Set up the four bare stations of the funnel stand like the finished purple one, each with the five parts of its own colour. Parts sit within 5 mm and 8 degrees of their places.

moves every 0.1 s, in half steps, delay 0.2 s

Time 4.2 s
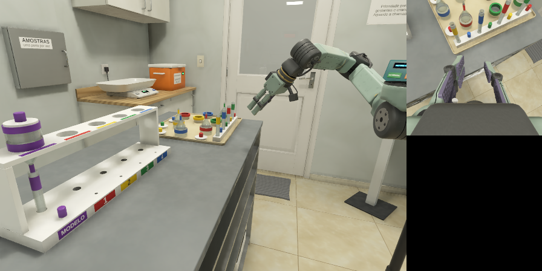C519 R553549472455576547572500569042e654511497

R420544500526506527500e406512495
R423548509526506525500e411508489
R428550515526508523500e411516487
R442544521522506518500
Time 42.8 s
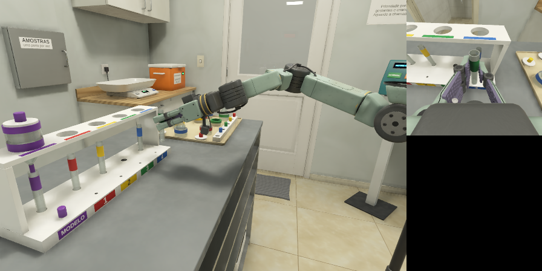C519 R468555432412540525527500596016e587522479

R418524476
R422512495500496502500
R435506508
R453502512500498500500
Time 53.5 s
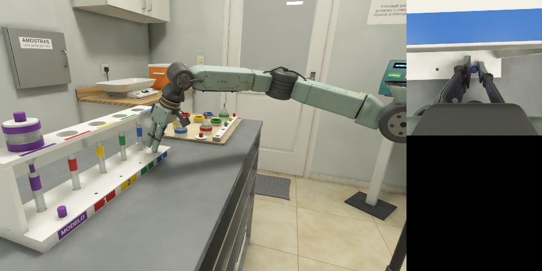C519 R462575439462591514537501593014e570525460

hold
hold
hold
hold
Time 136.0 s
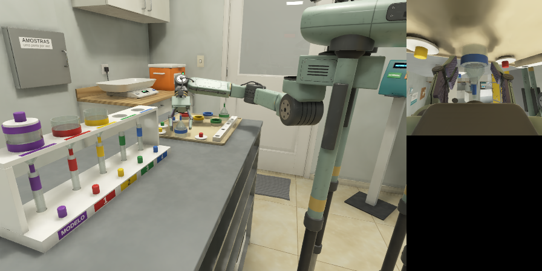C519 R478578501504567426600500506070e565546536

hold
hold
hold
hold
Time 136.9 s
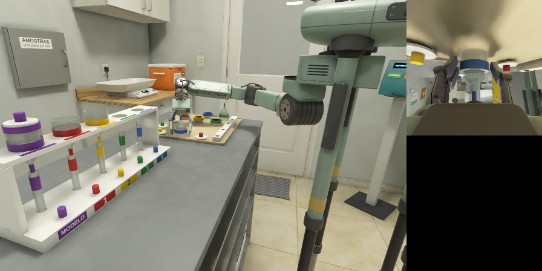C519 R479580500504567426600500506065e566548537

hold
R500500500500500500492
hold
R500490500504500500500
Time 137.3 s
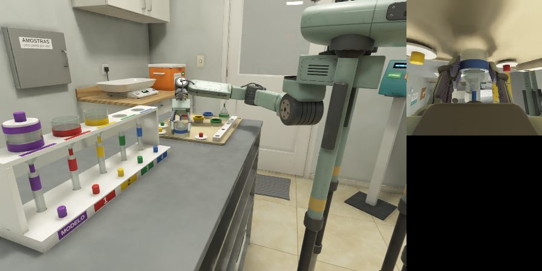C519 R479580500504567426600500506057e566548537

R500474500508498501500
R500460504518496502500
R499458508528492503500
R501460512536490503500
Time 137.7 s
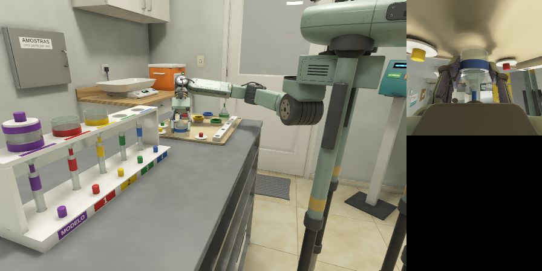C519 R478578500504569428600500506056e566546537

R501462514538490506500
R500464518538490506500
R500468524538490506500
R502472526537490508500
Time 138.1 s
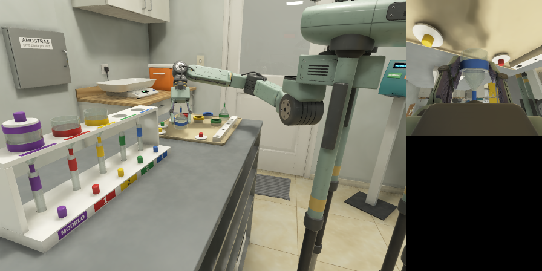C519 R479569503506584446599501512056e564533535

R501474528537490508500
R501478530535490509500e513448487
R501482532535492509500
R501484534535492509500
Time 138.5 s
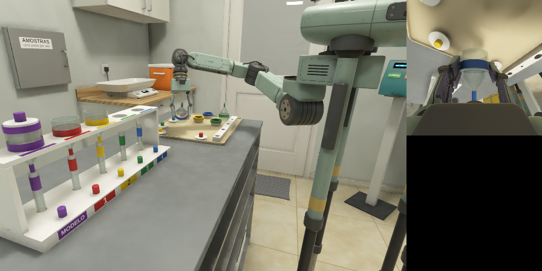C519 R479563508504596471598502520056e565521533

R501486534535490509500
R501492536537490510500
R501496536535490511500
R502498538535490511500e522504506
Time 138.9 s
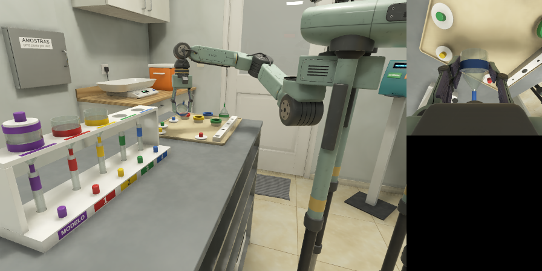C519 R479560515499600496596502527056e568512531

R502502538535490513500e521512510
R501506536537490514500e526506506
R501510536537490514500e523512508
R501512534535490513500e523524512
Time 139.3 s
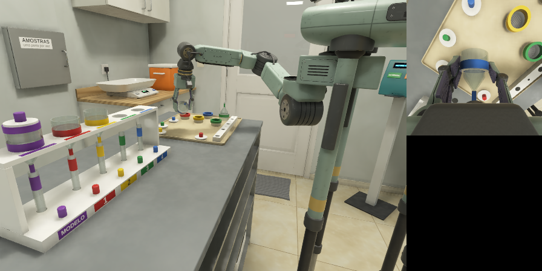C519 R479559523490597521594502534056e572511531

R499516532533492515500e525518510
R499520530535492515500
R501524528535490515500
R502526526535490515500
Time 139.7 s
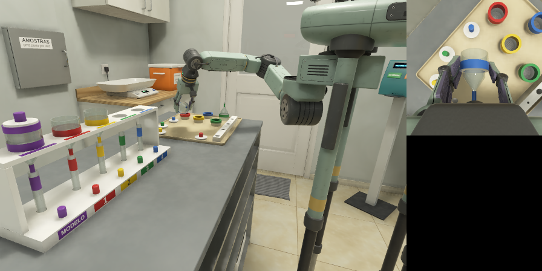C519 R479562530478587544591502541056e578514533

R500528524533490517500
R500532520533490517500
R498536516533490517500
R499536512533490517500
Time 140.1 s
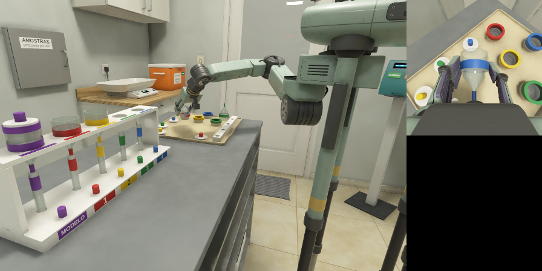C519 R479567536466570562588501548056e583515534

R499534508529492517500
R500532504519494512500
R500530500509496507500
R500522498
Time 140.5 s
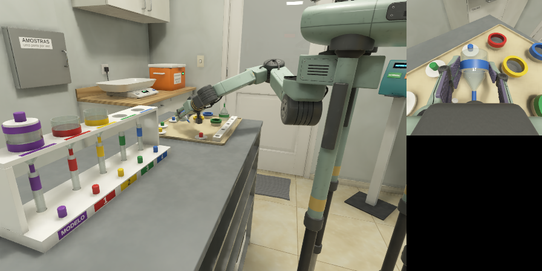C519 R479575539454550573584500554056e584519535

hold
hold
hold
R500500502500500500513
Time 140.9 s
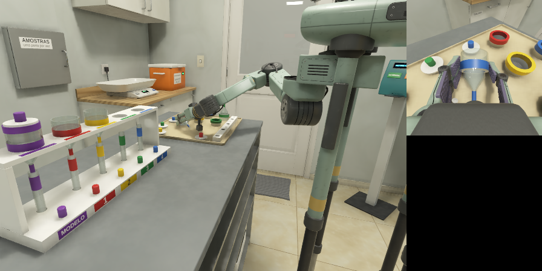C519 R479579538451545574583500555056e583522536

hold
R500500500
hold
hold
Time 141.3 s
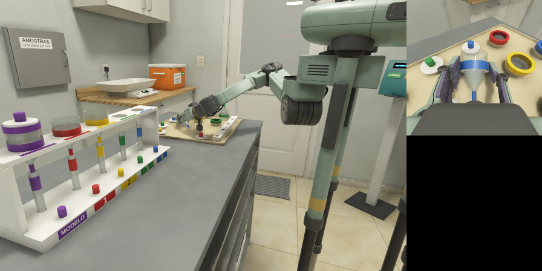C519 R479579539451545574583500555060e583522536

hold
R498500502496500498500
R498500502491500493500e502500498
R497498506483502486500
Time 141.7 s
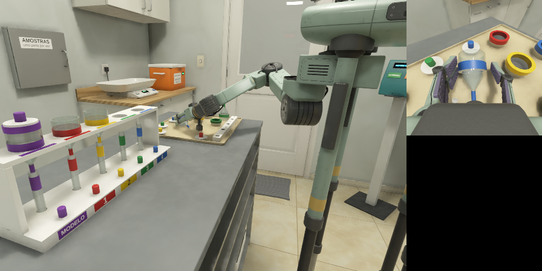C519 R479579538451546574583500555070e583522536

R497498506474502481500
R497496508468500479500
R497498506468500479500
R495498508468500479500
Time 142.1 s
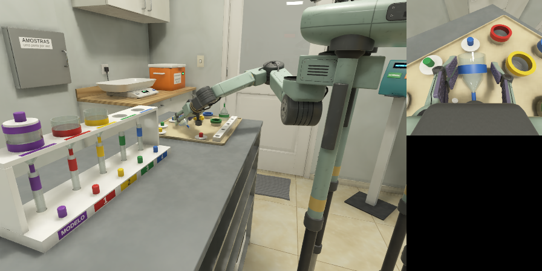C519 R478579539457561567584500554070e584521535

R495498506466500479500
R495496506466500479500
R495496506468500479500
R495498506468500479500e474514504
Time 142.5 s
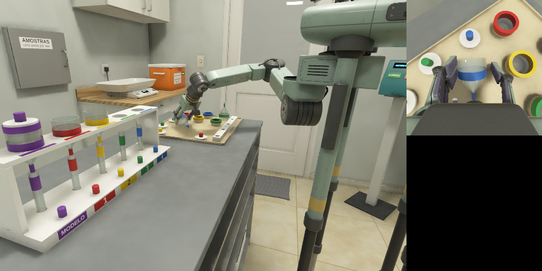C519 R478578541468581550584500555070e584518535

R498498504468500479500
R498496504468500479500
R495496506468500479500
R495496506468502479500
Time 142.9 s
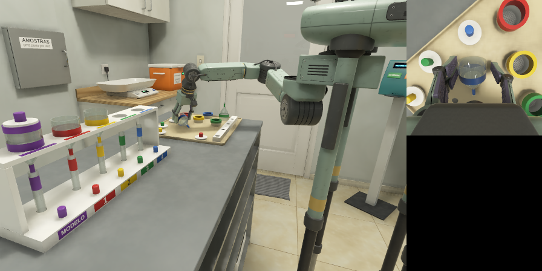C519 R477578542482594529584500555070e579520535

R497498506470502479500
R498498504475500484500
R498498502485500491500
R500498502491500493500
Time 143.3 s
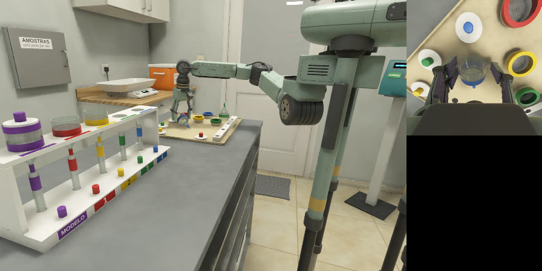C519 R476577543496600506584500554070e569523534

hold
hold
hold
hold
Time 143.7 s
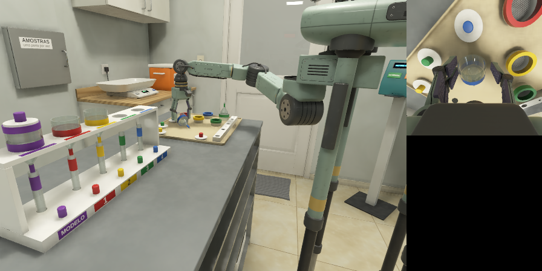C519 R476577543500600500584500555070e565524534

R500500500500500500480
hold
hold
hold
hold
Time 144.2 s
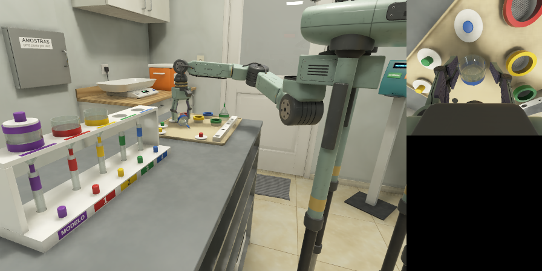C519 R476577543500600500584500555063e565524534

hold
hold
R500500500502500500493
R498486500504498502504
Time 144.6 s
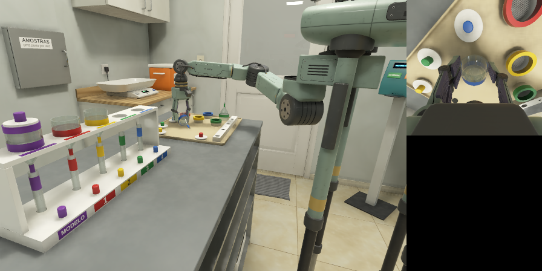C519 R476577543500600500584500555056e565524534

R498460498506496505500
R493432487511492509500
R487414471517488512500
R477408450521484516500
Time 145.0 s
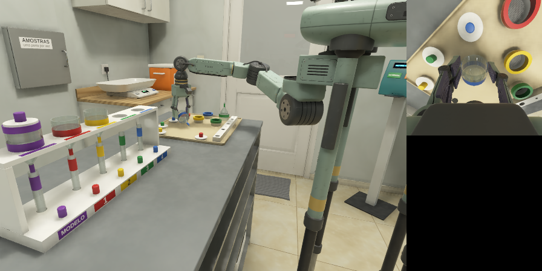C519 R476571543498600503583500556056e566522534

R472414435522484518500
R467422427522482520500e497478490
R465428420522480520500e489490493
R464432414524480522500e482498494
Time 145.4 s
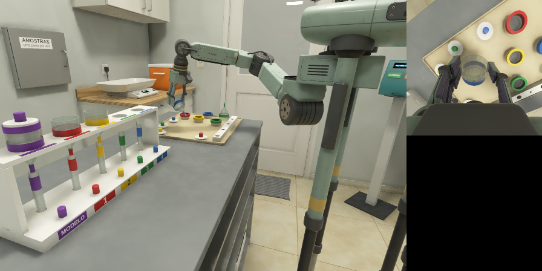C519 R471553532485597518576500565056e568511531

R464434412524480524500e480496494
R466440412522480526500e481490490
R466442412520480526500e475492490
R467442408520480526500e467502491
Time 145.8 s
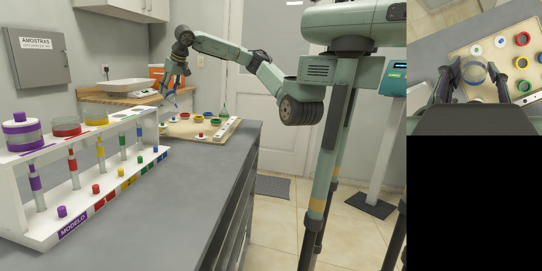C519 R463539514466589530566500575056e565510529

R467444404519480528500e467496489
R469450403517480528500e463498486
R473450401517480530500e457506486
R475454399515480530500e457502484
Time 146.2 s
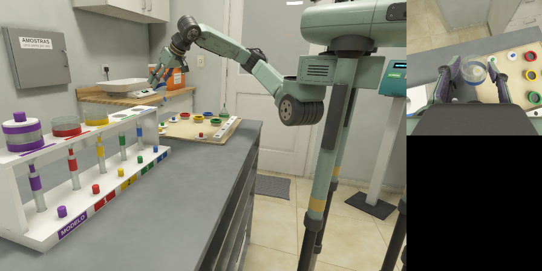C519 R456527495445575536555499584056e559508527

R478460397515480530500e454504482
R480464394513480529500e444510477
R484474390511480527500e448502473
R490486391509482527500e455488466
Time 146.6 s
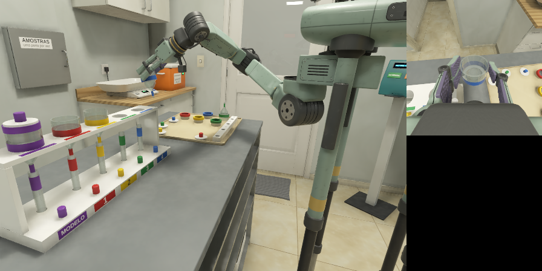C519 R451518473426557534542500591056e549509523

R495500387509484527500e443504464
R499520403506488521500e437526468
R501540430503492510500e446526473
R502556462e469520485
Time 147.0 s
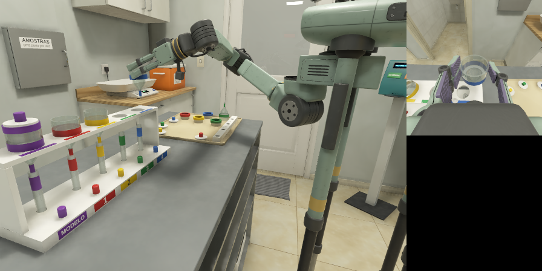C519 R450516450413539528531500595056e538509516

R502566484e484522498
R500566496e491526505
R500548500e495520506
R502532502
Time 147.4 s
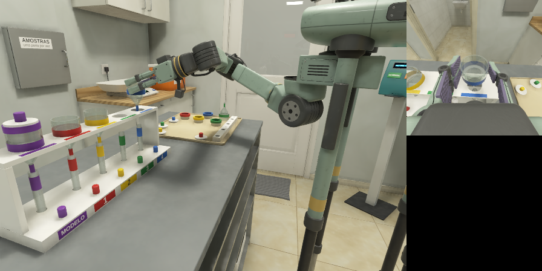C519 R450528443411537527529500596056e530514513

hold
R500502500
hold
hold
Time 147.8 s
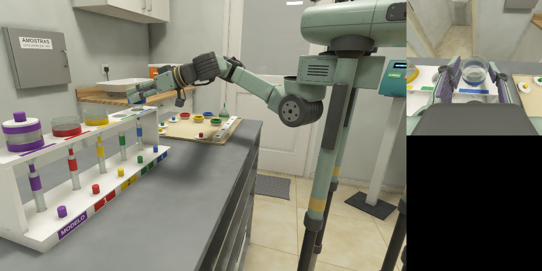C519 R450533443411537527529500596056e530517514

R500506502
R500512502502500498500
R500518500
R500520500
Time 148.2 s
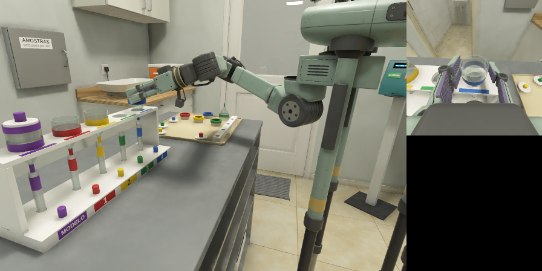C519 R450534443411537527529500596056e529517513

R500520500
R500518500
R500510500
R500504500
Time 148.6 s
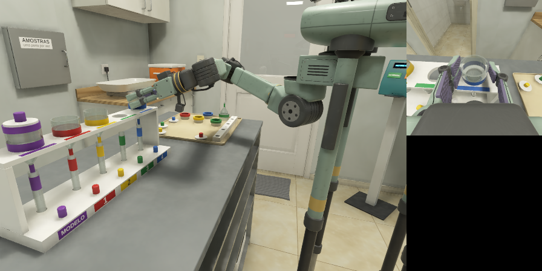C519 R450538443411538527529499596056e529518514

hold
hold
R500500500500500500514
hold
hold
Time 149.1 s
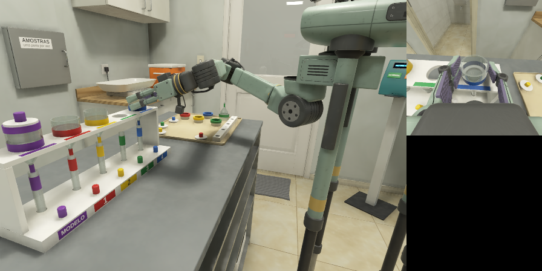C519 R450539443411538527529499596056e529518514

hold
R504496498
R515482495
R527464493
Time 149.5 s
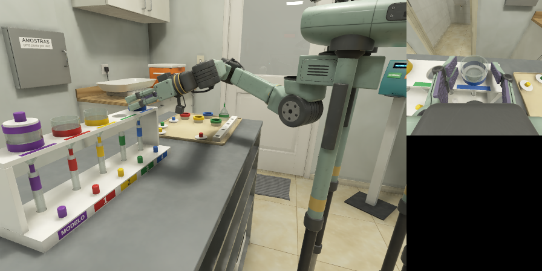C519 R450539443411538527529499596070e529518514

R539452492e506480497
R544450498e512482501
R550466523498504498500e528490519
R554484549496508496500e543502534
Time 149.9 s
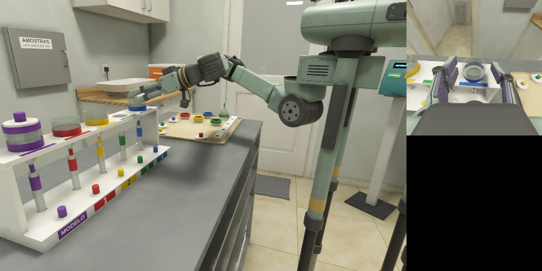C519 R455532442411538527529499596070e530515513

R551502571493516489500e549508539
R543518578490524481500e559486534
R536526584486528477500e558486528
R532526581484530476500e558486526
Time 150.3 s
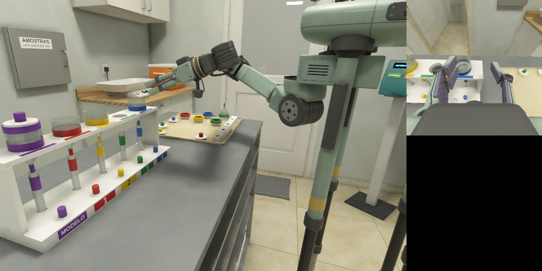C519 R467529453416543532536501593070e541514521

R531528579482530478500e558486524
R529528577482530478500
R529526575482528480500e546502518
R527526571480528480500e555492517
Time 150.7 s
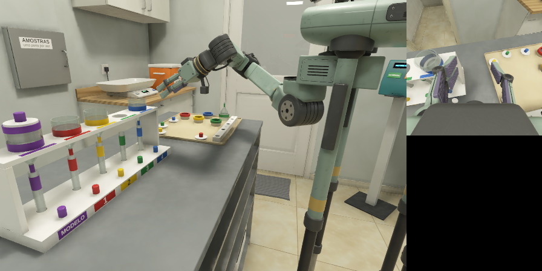C519 R474534469432560542555504584070e553512526

R527524573480530482500e553494515
R526522569480528482500
R526522567477528484500e539514516
R526520567475528484500e551496511
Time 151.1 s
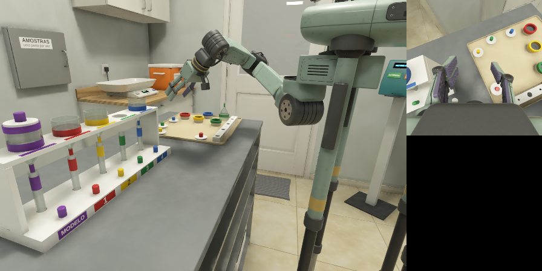C519 R479539483448573544569507572070e561511529

R526520567475528486500e549498509
R526518565477528488500
R526520563477528488500e537514512
R526518565475528488500e546496504
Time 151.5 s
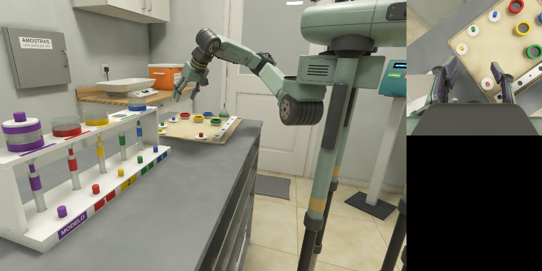C519 R485544498467586538584509553070e573514532

R526516563473528489500e546498504
R528514561475526492500
R528514561474526494500
R528514561473528493500e536510503
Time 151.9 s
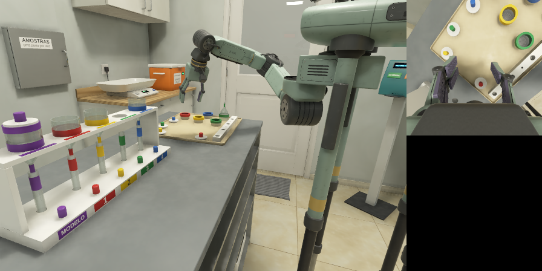C519 R490547510480594528593510535070e580514533

R528512561473528493500e540496498
R529510559474528496500e536502499
R531508559474526498500
R532508561472526499500
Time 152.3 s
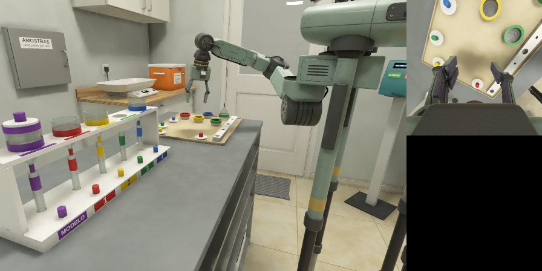C519 R496550523488599512598510514070e587516534

R533508559472528499500e534506499
R533508559472528501500e537496495
R534504560474528502500
R537504558474526504500
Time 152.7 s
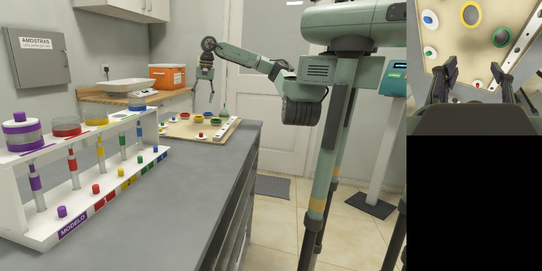C519 R503552535490599493599510493070e594520535

R538504560474528504500
R540502560473528505500
R542500560473528507500
R545498559475526508500e528510497
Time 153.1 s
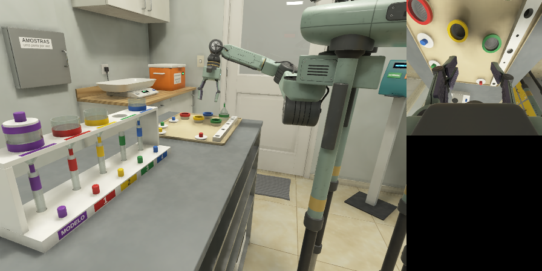C519 R510553548485596476596508471070e601523535

R545496557475526508500e531496491
R549494559475528510500e529500493
R553494559477528512500
R557494558477528512500
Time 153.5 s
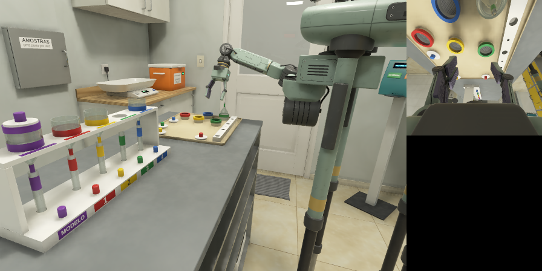C519 R519552560473589462587506452070e606526534

R559492556477528512500
R561494554479528514500
R560498546481524514500
R557502538485522513500
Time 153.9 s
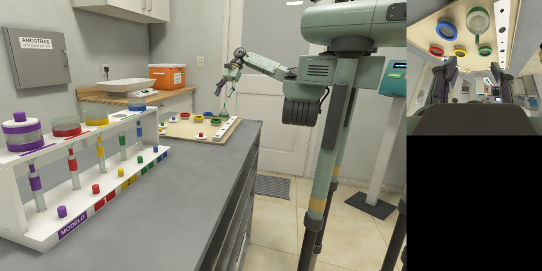C519 R531551572457578455575503434070e612530533

R536510522489516509500
R519516510493510505500
R504512502496504502500
hold
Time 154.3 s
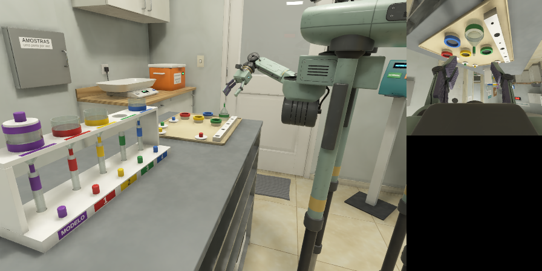C519 R543551580443568454563501423070e618535532

hold
hold
R493526493
R483550488
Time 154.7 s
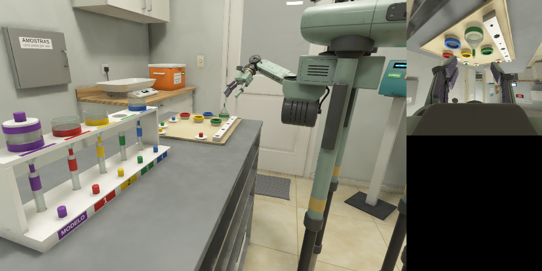C519 R543553581442567454562500421070e619537532

R477572484
R474576481
R472580477e517540492
R472578477
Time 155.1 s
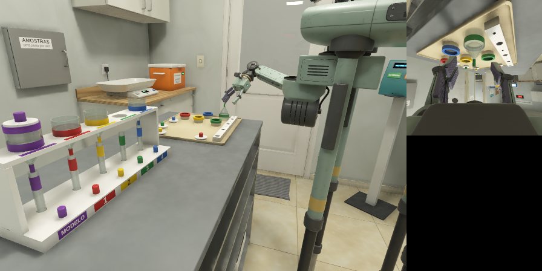C519 R539563578442567454562500422070e621542532

R478564482
R483546488
R491526493
hold
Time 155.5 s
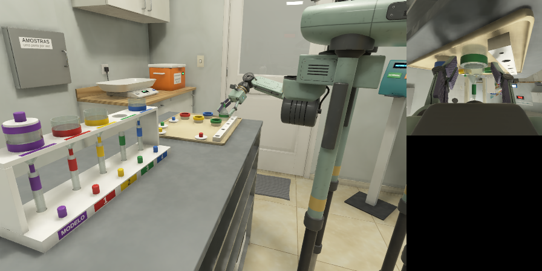C519 R534578574442567454562500422070e623550530

hold
hold
R502502500502500500480
hold
hold
